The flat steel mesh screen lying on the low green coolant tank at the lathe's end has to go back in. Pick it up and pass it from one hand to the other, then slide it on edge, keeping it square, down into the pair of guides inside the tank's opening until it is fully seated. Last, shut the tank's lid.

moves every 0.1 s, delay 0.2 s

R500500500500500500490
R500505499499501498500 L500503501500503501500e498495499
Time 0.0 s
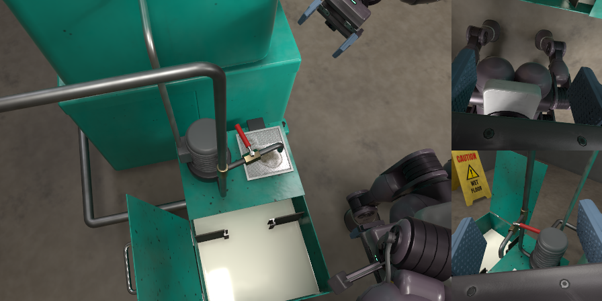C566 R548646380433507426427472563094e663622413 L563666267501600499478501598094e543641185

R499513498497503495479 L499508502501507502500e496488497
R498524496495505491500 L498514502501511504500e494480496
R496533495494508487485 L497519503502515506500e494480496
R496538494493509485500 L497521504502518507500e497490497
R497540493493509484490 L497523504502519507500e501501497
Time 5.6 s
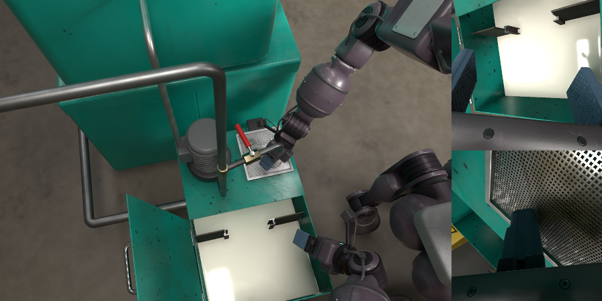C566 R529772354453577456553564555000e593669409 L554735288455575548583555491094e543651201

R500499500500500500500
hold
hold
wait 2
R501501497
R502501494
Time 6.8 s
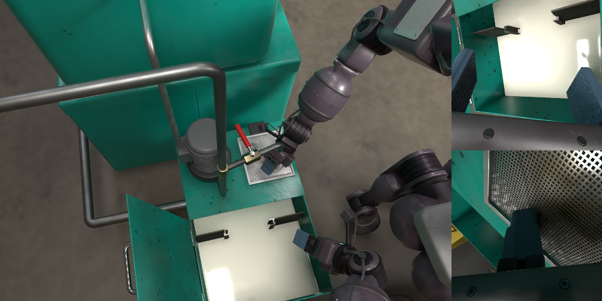C566 R531772350453577456553564555000e595671407 L554735288455575548583555491094e543651201

R507501469
R508501467
R507501468
R506501468
R506501470
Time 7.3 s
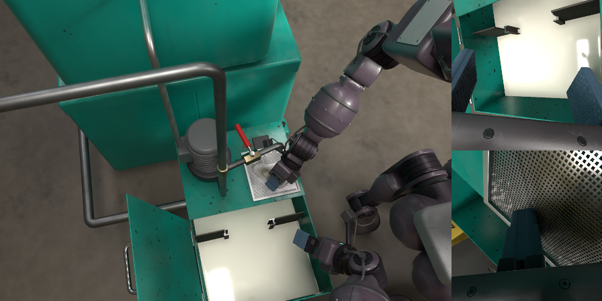C566 R534772335453576456553564555000e600677401 L554735288455575548583555491094e543651201

R506501473
R505501478
R503501483
R502501488
R502501493
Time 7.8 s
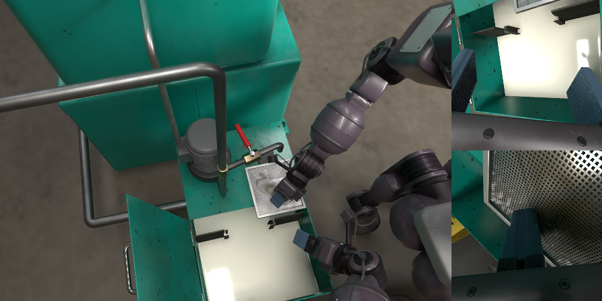C566 R537772322453576456553564555000e605684394 L554735288455575548583555491094e543651201

hold
hold
hold
R502489503499500501500 L500505503499502503500
R505477507497499502510 L500510506498505507500
R512468516493498506509 L501516510498508511500
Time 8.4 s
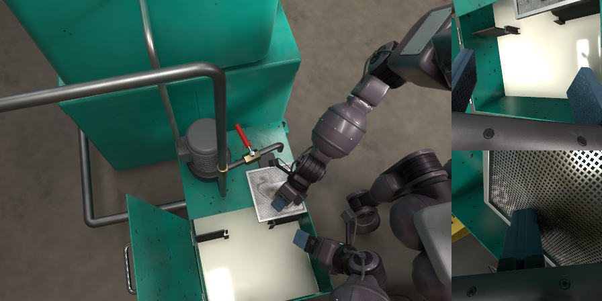C566 R537772320453576456553565555000e606685392 L554735288455575548583555491094e543651201

R518467524489497510515 L500520511497509513500
R525470529486497511500 L501523513496510514500e507517522
R526473530484496512517 L500522513496511515500
R527477529484495512500 L500523513497511516500e512520516
R527479529484495512517 L501523513497511515500e518525509
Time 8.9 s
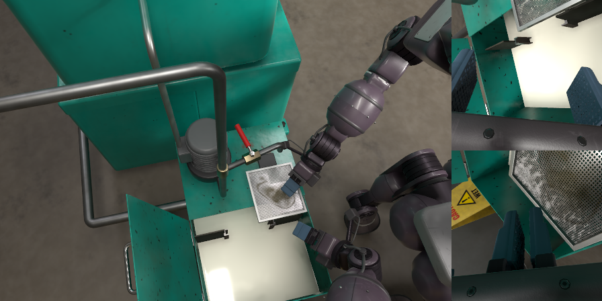C566 R545757329446562443542579545008e616675403 L554744293448568552567570476094e546658208

R526477529484495512500e518478514 L501523513496511515500e522527506
R526475530484495512507e514478514 L500522514496511515497e523526506
R526474530484496511500e513480512 L499523515496511515500e523525508
R525474528485497511504e513483509 L495524515496511515481e522523511
R520479523488497509500e511487506 L491523517497510515500
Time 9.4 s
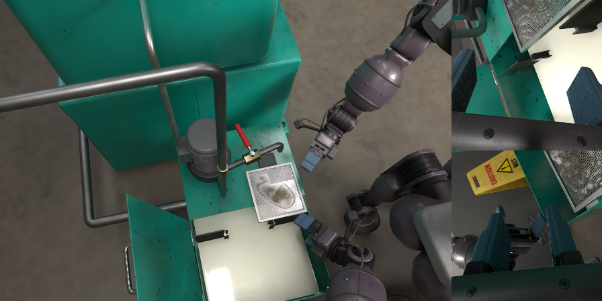C566 R559745344442532425521595524039e627663411 L554756300442556559540583461094e555669214

R515486516492498507500e507492503 L487522517497510514488
R508493509495499504500e504497501 L488518516498508511500e514512518
L490512511498505507500e515512509
L497508505499502503500e511509502
Le504502500
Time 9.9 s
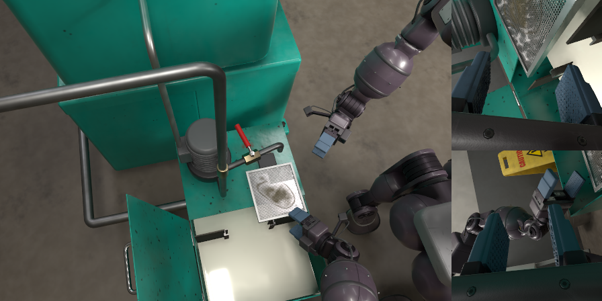C566 R567737352442513420510599510043e632657414 L549766308441545566513587452068e564678223

L500500500500500500500
hold
L500500500
L497503504
L491507511
L485511519
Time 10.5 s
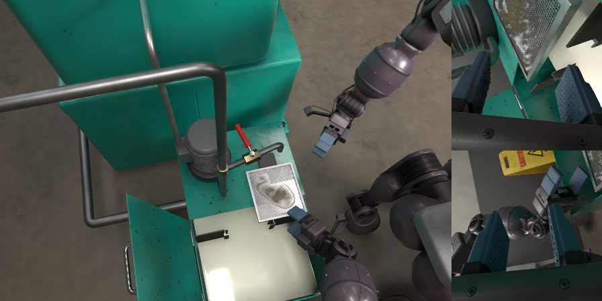C566 R567738352442513420510599509043e632657414 L548767309441545567511587451068e566680223

L482514523
L480514524500500500497
L481512523
L486503517500500500480
L493490506501500500500
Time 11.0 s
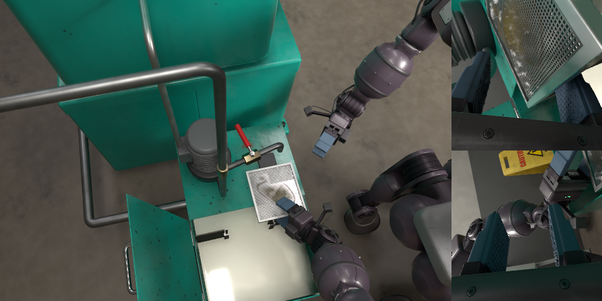C566 R567738352442513420510599509043e632657414 L540774319441545567511587452068e572683235

L498479499503500501461e480490484
L500471499505500501500
R500500500 L500468503505500501477
L498467506505500501500
L498470508504500501484
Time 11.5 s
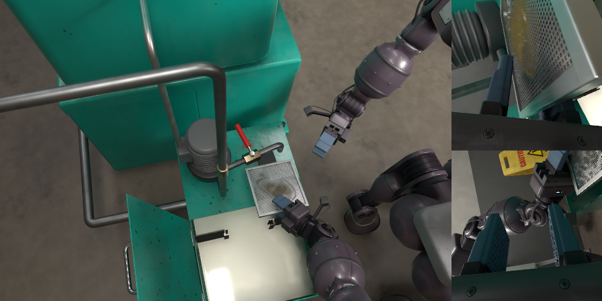C566 R567738353442513420510599509043e632657414 L537766322440541569510589456022e568680236

L499475509e487489496
L499483506501500501500
L499491504
L500497501
L500499500501500500500
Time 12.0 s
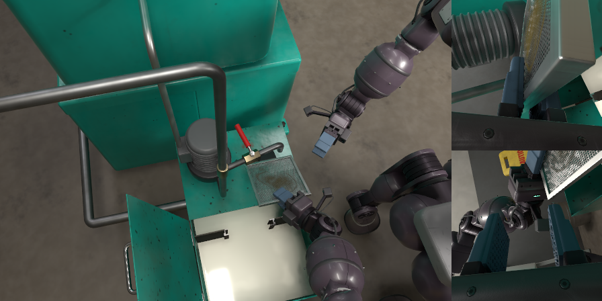C566 R566738352442513420510599509043e632657414 L537753326440537570509591459010e561675232

hold
L500500500
hold
L501499499501500500500
L504498493504501500500
L507496485507501500500
